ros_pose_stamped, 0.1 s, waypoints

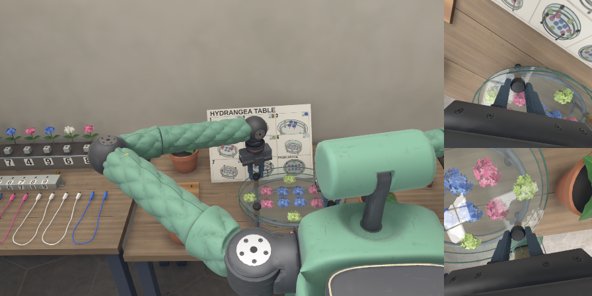R 500 -32 138, 0 0 -100, 2 -100 0, 29. L 666 212 138, 0 0 -100, 28 -96 0, 28. Camera -555 257 1168, 80 5 -59, 1 -100 -7
right_pose: {position: {x: 0.5001, y: -0.0320, z: 0.1377}, orientation: {x: 1.000, y: 0.011, z: -0.002, w: 0.001}}
right_gripper: {position: 0.0287}
left_pose: {position: {x: 0.6658, y: 0.2116, z: 0.1378}, orientation: {x: 0.990, y: 0.143, z: -0.001, w: 0.001}}
left_gripper: {position: 0.0284}

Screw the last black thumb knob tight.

right_pose: {position: {x: 0.5009, y: -0.0322, z: 0.1376}, orientation: {x: 0.944, y: -0.331, z: -0.001, w: 0.001}}
right_gripper: {position: 0.0001}
left_pose: {position: {x: 0.6661, y: 0.2112, z: 0.1377}, orientation: {x: 0.979, y: -0.206, z: -0.001, w: 0.001}}
left_gripper: {position: 0.0004}
